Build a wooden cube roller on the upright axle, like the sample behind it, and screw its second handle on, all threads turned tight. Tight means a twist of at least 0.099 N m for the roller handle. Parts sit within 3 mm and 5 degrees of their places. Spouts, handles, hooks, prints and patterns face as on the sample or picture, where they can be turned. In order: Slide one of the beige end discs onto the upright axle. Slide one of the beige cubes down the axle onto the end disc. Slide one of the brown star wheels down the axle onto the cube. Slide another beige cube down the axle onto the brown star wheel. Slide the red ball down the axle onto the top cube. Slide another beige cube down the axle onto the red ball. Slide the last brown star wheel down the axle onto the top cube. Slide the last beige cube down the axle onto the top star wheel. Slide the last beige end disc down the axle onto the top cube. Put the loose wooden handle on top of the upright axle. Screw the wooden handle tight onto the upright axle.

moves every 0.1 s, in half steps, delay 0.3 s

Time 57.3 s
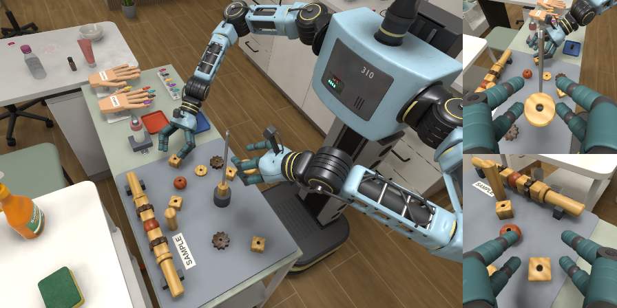C551 R465683398467558425408500540050t519467631i519533631m481533631r481467631e516620501 L518626355438560550563501577036t519526631i519474631m481472631r481528631e619605292

L496456517503488502500r500493498
Lm500507498
Lr500492498
Lm500508498
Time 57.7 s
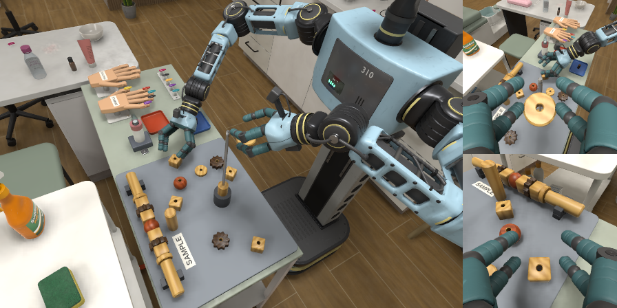C551 R465683398467558425408500540050t519467631i519533631m481533631r481467631e516620501 L516612360430557543552500585036t519526631i519474631m481472631r481528631e615600293

hold
hold
hold
Lr500492498
Lr500491498
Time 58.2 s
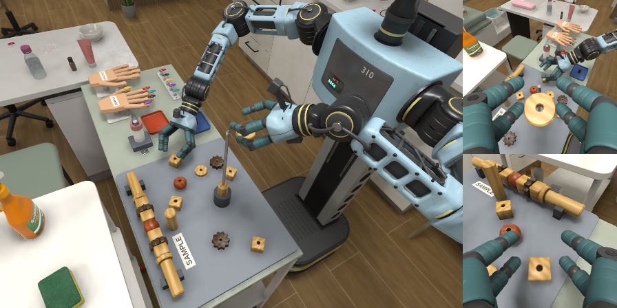C551 R465683398467558425408500540050t519467631i519533631m481533631r481467631e516620501 L516611360430557543552500586036t519526631i519474631m481473631r481527631e614599293

Lm500509498
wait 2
R504518501498500499500 L485500511
R504538501 L465502522
R504552501 L449506531
R502552501 L448510532498500499500m500510498r500490498e441492518
R502538501 L465516522
R504520501t500506500i500494500m500494500r500506500 L485520511
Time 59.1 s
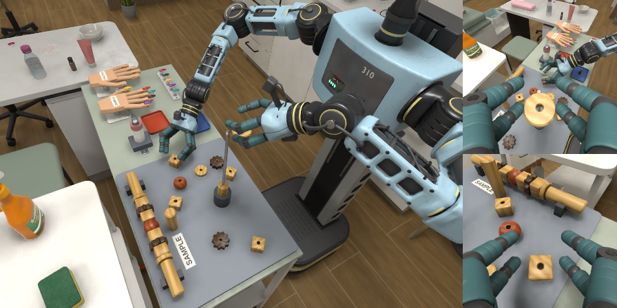C551 R465688398468557425408500540050t519467631i519533631m481533631r481467631e516622500 L511611363430557543552500585036t519526631i519474631m481473631r481527631e609599295

Rt500504499i500495499m500494499r500506499 L498532503
Rt500515496i500478494m500478494r500522494 L504546501
Rt500505500i500495500m500495500r500505500 L503576500
Rt500503501i500497501m500501501r500499501 L503604500
